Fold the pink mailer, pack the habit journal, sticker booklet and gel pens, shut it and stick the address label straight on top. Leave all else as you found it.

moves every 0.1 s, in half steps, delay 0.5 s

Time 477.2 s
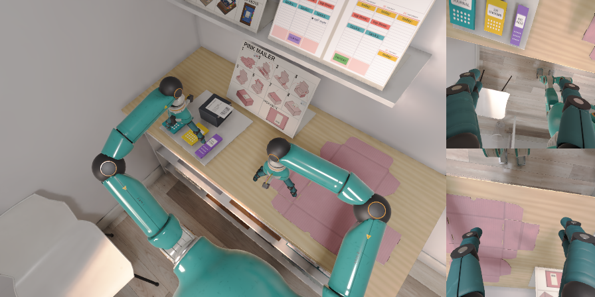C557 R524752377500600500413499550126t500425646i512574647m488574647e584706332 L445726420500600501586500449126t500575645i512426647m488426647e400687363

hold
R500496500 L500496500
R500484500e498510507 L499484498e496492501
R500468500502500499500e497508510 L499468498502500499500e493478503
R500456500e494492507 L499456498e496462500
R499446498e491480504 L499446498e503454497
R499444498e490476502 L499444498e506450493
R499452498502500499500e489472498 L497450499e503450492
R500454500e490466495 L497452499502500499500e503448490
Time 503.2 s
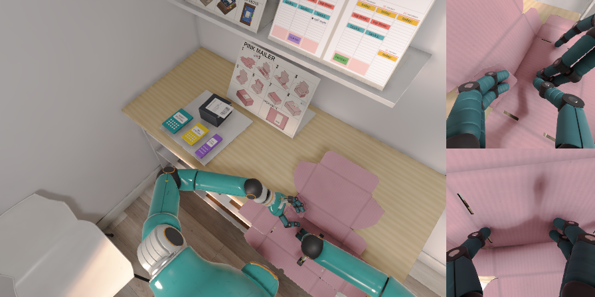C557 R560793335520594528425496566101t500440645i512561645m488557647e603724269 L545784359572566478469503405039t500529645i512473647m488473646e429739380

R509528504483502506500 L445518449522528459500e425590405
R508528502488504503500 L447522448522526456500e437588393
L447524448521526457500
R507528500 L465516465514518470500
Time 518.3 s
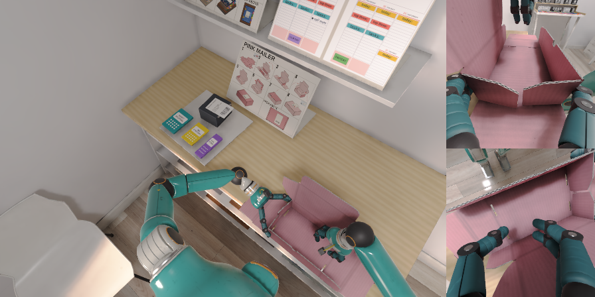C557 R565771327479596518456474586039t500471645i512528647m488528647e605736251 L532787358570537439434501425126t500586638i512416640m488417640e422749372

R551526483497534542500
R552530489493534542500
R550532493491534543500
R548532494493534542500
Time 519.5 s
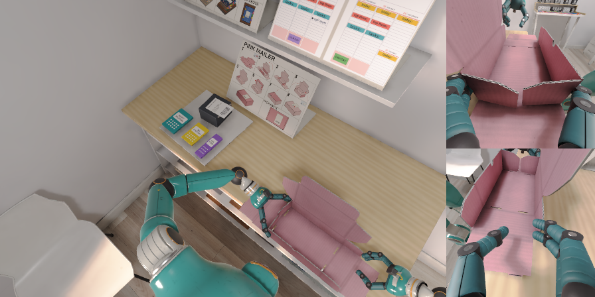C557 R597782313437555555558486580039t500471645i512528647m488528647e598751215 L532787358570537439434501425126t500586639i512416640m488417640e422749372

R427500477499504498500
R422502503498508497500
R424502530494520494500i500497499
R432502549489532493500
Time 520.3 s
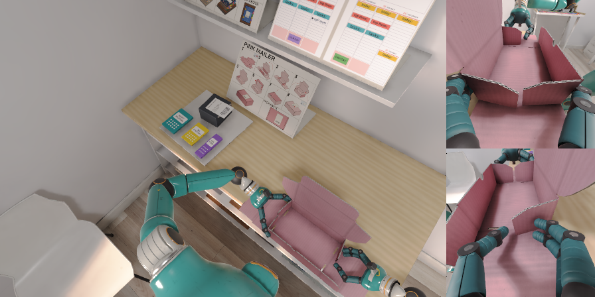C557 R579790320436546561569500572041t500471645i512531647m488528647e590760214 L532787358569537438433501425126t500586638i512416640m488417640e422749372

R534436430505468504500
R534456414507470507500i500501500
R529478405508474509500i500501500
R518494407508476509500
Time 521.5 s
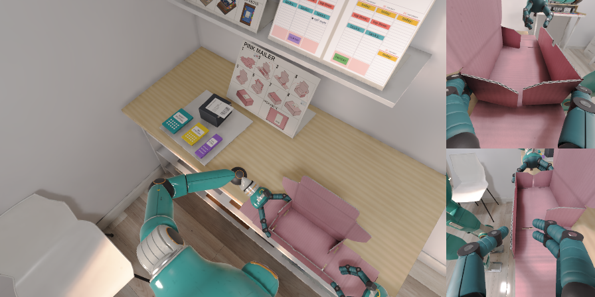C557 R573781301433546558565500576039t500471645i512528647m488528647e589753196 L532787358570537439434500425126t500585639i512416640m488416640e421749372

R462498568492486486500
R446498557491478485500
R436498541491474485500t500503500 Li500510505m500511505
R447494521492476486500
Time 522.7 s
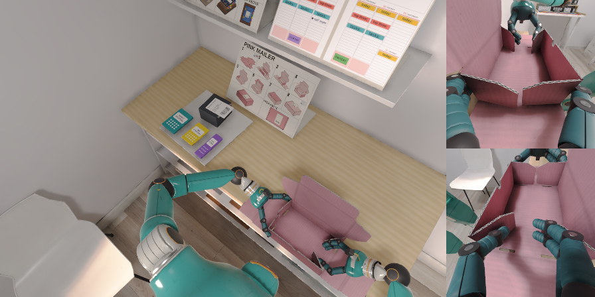C557 R568785323430556545554500584038t500472646i512528647m488528647e595756223 L532787359570537439434500425126t500585639i512416639m488416640e421749372

hold
hold
R509510464504504500500t500496500i500504500m500504500
R516518427507506500500t500488500i500512500m500512500
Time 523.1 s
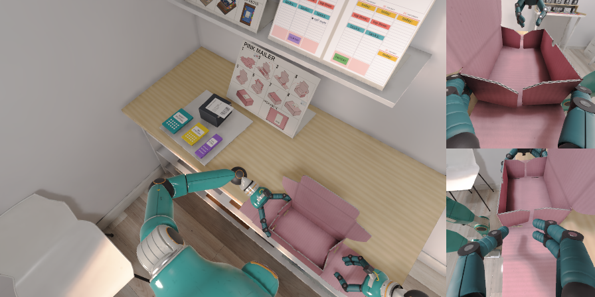C557 R578777308443563553568500574039t500471646i512528647m488528647e597747204 L532787359570537439434500425126t500585639i512416639m488416640e422749372

R517520410509508499500t500482500i500518500m500518500
R517520412509508499500
R519522416507508500500
R516528420507508500500
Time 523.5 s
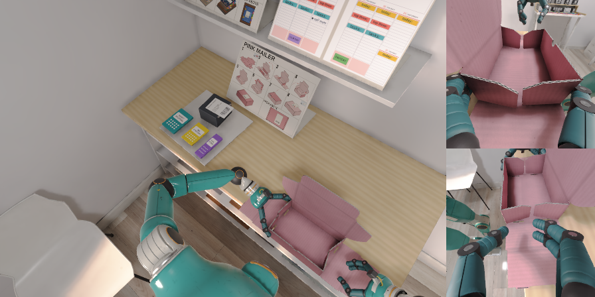C557 R579776306444564553569500573039t500471646i512528647m488528647e598745202 L532787358570537439434500425126t500585639i512416639m488416640e421749372

R515544432502514499500t500499500i500501500
R511558449499518498500
R505564469499518498500
R498566485500514500500
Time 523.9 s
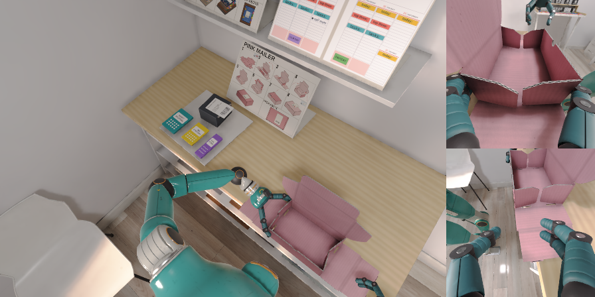C557 R583780289448561560573495568070t500456646i512543647m488543647e589742183 L532787358570537439434500425126t500585639i512416639m488416640e422749372

R490560504501510502500
R481550519505506504500
R470536532507504503500
R463520539506502501500
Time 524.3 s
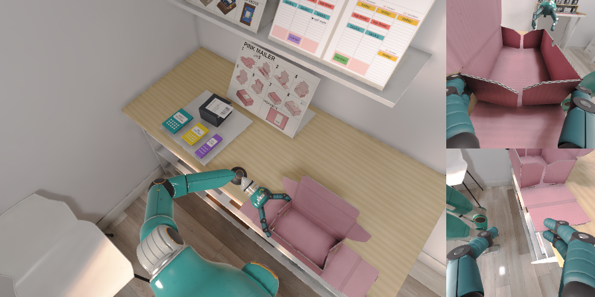C557 R586789274455560566579493560076t500453646i512546647m488546647e577742170 L532787358570537439434500425126t500585639i512416639m488416640e422749372

R466492537506494499500
R473464533509484492500
R489444523511476484500
R500436516512470478500
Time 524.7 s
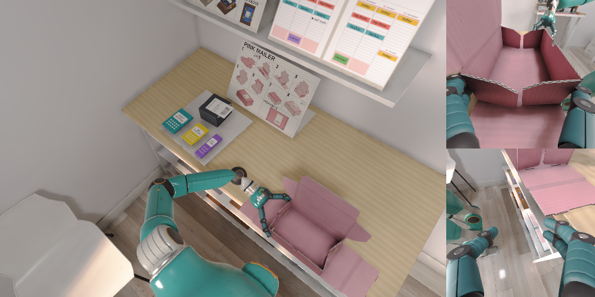C557 R584802274460558571584493554076t500453646i512546647m488546647e570749170 L532787358570537439434500425126t500585639i512416639m488416640e422749372

R508440521517466471500
R511450529523462465500
R512458535528460462500
R512464539529460463500
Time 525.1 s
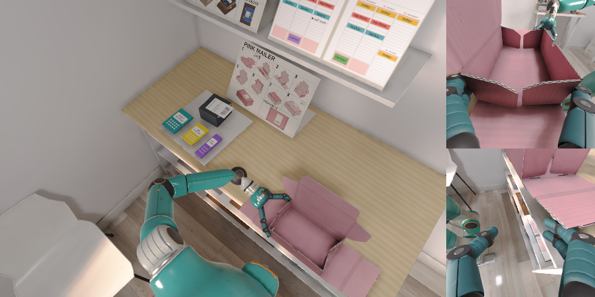C557 R577800282458555572582488557076t500453646i512546647m488546647e570753174 L532787358570537439434500425126t500585639i512416639m488416640e422749372

R511470540529460463500i500502500
R511476540529458463500i500503500
R510478543528458466500
R509480546530458468500
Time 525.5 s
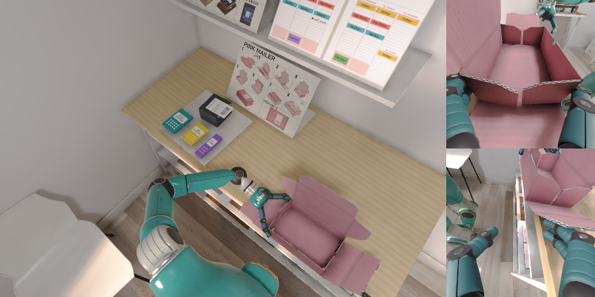C557 R578788286452556568560465571076t500453646i512545647m488546647e577750177 L532787359570537439434500425126t500585639i512415639m488416640e421749372

R509480549530458468500i500504500
R507482554530456468500
R504484561531456470500i500504500
R499488559530460472500i500504500 Lt500489505i500511505m500512505
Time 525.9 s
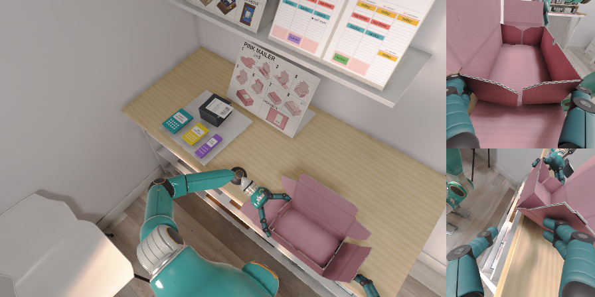C557 R580781294448556564523437574075t500453646i512544647m488546647e584752187 L532787359570537439434500425126t500585639i512415639m488416640e421749372

R498494539518474484500
hold
hold
hold
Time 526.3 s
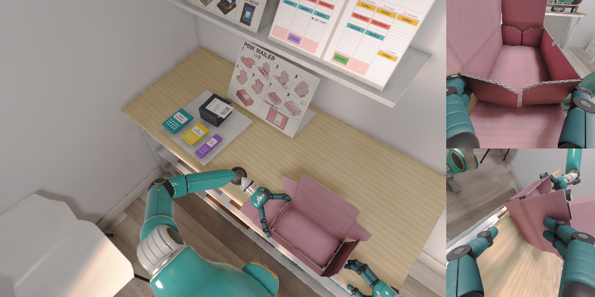C557 R582777305441556559484421559076t500453646i512545647m488546647e591754201 L532787358570537439434500425126t500585639i512415639m488416640e421749372

R489498513498498489500t500508500i500492500m500492500
R478498525495494480500t500512500i500488500m500488500
R473500528490494476500t500511500i500488500m500488500
R475504525484496474500t500511500i500488500m500488500
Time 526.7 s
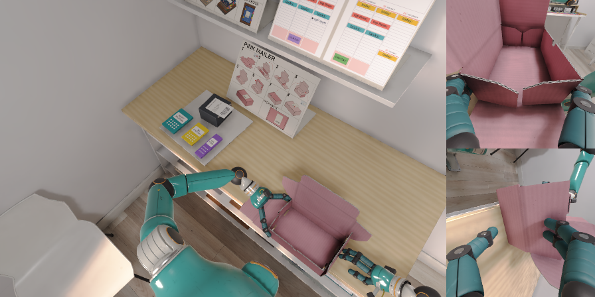C557 R582775313437556554463417542076t500453646i512547647m488546647e594755212 L532787358570537439434500425126t500585639i512416639m488417640e422749372

R478504521479498473500t500512500i500488500m500488500
R482506516477500474500t500511500i500488500m500488500
R489506509484500482500t500508498i500494499m500493499
Rt500519493i500486496m500483496
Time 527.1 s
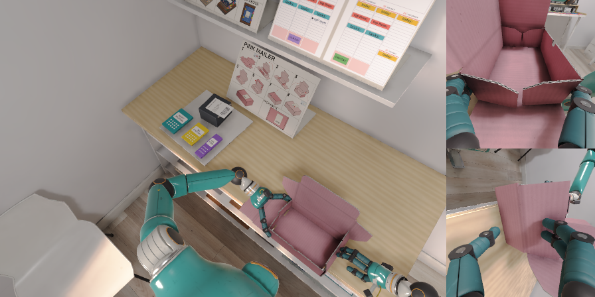C557 R579775316440561552456421542064t500459646i512541646m488540647e595754214 L532787358570537439434500425126t500585639i512416639m488417640e422749372

Rt500528487i500478492m500476492
Rt500522491i500481494m500479494
Rt500487506i500507504m500506504
Ri500515506m500517507
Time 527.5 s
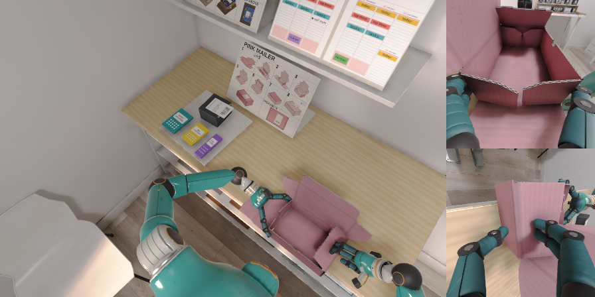C557 R575775320452577542442436551038t500473646i512527647m488529647e600749223 L532787358570537439434500425126t500585639i512416639m488417640e422749372

Ri500517506m500520507 L500500500500500500500
Ri500515504m500518505
Ri500513503m500517504
Ri500511502m500515503
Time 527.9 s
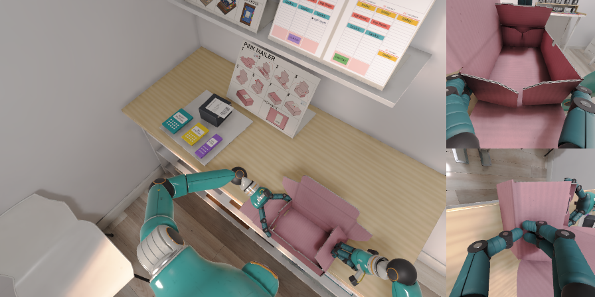C557 R575775320455580540440440552000t500498636i512508641m488508640e601749225 L532787358570537439434500425126t500585639i512416639m488417640e422749372

Ri500508502m500513503
R493504507494500494500m500510502 Lt500494503i500505503m500505503
R487506510484500482500i500502501m500507502 Lt500499500i500500501m500500501
R485510514476500472500i500499500m500505501 Lt500501499i500499499m500499499
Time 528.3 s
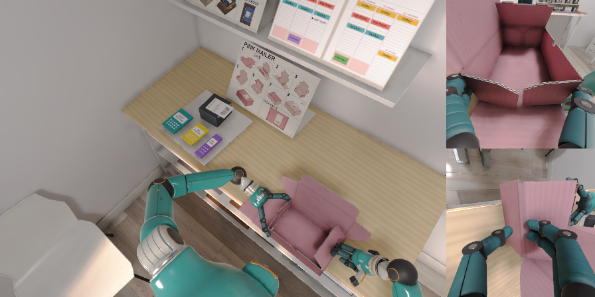C557 R575776320455580539440440553024t500478646i512519646m488519646e601748224 L532787359570538439434501425126t500586638i512416640m488417640e421749372

R485514514472500470500i500498500m500503501 Lt500502499i500499499m500499499
R489518509472500470500i500496499m500501500
R493522504473500472500i500497500m500495499
R498526501476502472500i500497500m500492498
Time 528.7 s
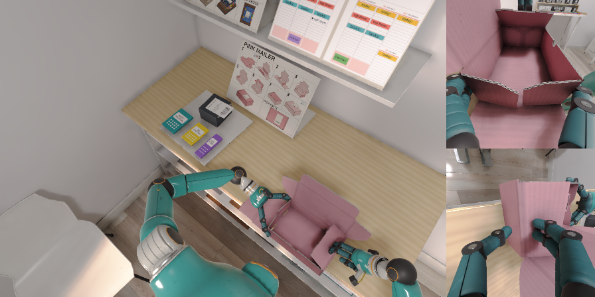C557 R575776320456581539439442554034t500477646i512529648m488528648e602748226 L532787359570537439434501425126t500586638i512416640m488417640e421749372

R500528500478502476500i500497500m500493498
R500528500480500479500i500496500m500495499 Lm500501500
R499528498481500481500i500496500m500496500e498482539
R500526500485500483500m500496500e503474536
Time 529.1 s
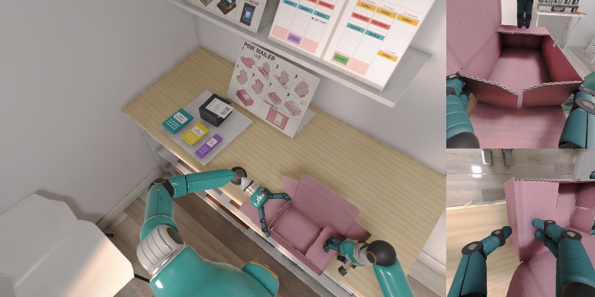C557 R572778323474594522429466562035t500477646i512526647m488531649e604743239 L532787359570537439434501425126t500589637i512413638m488414639e421749372

R498524501486500485500i500497500e499478533 Li500502500
R497524502487500487500e495486534
R498520504489500486500i500498499m500498499e492486533 Lt500498500
R498516501491500489500e494492525 Li500501501
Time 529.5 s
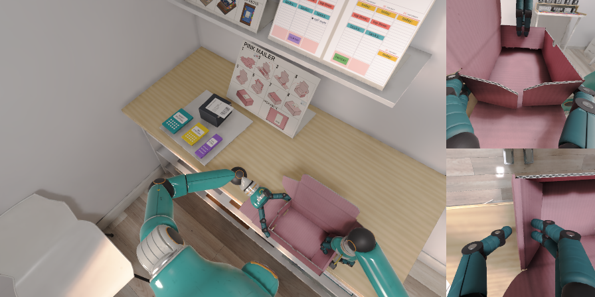C557 R572783323491599507426489566031t500477646i512524647m488525647e603741250 L532787358570537439434500425126t500589636i512413638m488414639e421749372

R498508501e498496513
Lt500503498i500496498m500497498
Lt500500501i500499499m500499500
Ri500501500m500501500 Lt500495503i500502501m500503502
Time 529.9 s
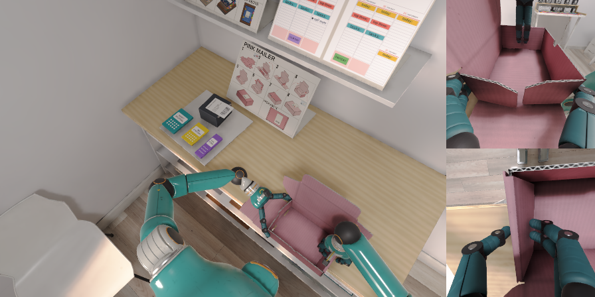C557 R572787323503600497425504566028t500477646i512522647m488522647e603737257 L532787358570537439434501425126t500590636i512414637m488414638e422749372

Lt500489506i500507504m500508504
Rm500501501 Lt500491505
L499500498498502501500t500495503i500505503m500505503
Ri500500501 Lt500499501i500501501m500502502
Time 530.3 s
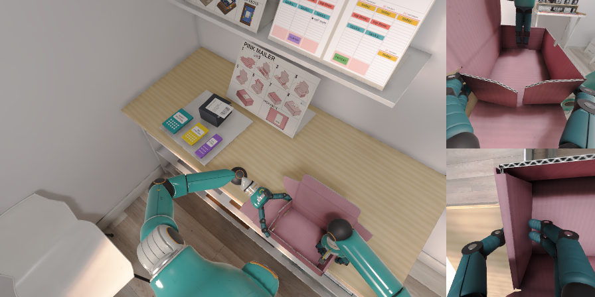C557 R572790323507599493425510566027t500477646i512521646m488521646e602735261 L532787358570537439434500425126t500589635i512413637m488414638e422749372

Lt500501499i500499500m500501501
Lt500502499
Lt500503499m500501501
Rt500500499 Li500500501
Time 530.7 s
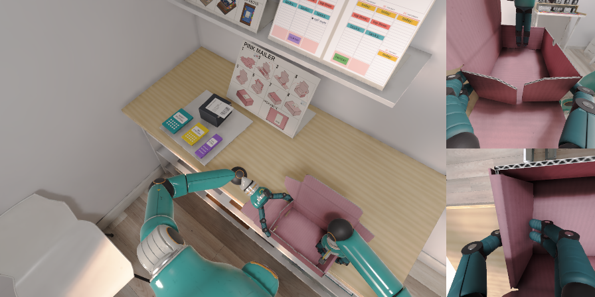C557 R572789323507599493425510566029t500476646i512522646m488522646e602735261 L532787359570537439434500425126t500585638i512414638m488416639e422749372

Lt500501499i500499500m500501500
Rt500502499i500498499m500498499 Lt500499500i500500501
R502502499499500498500t500515495i500488496m500489496 Lm500502501
R503504498498500497500t500526489i500479492m500480492e500490504 Li500501500m500501501
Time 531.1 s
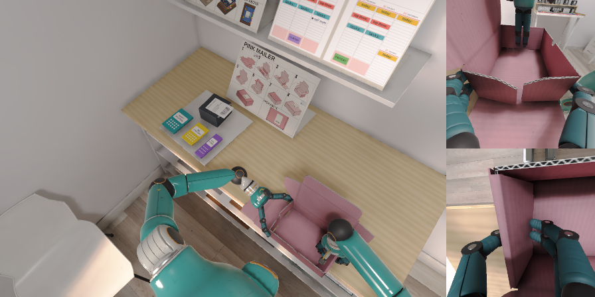C557 R572789323507599493425510566029t500476646i512523647m488523647e602735261 L532787358569537438434500425126t500587637i512413638m488415639e422749372

R503504498498500497500t500531485i500475490m500476490e504482507
R502504499496500498500t500527486i500479491m500480492e504482510
R502506499496500498500t500526487i500480492m500481493e501490509 Lt500499501
R501504502498500497500t500520490i500484493m500484494
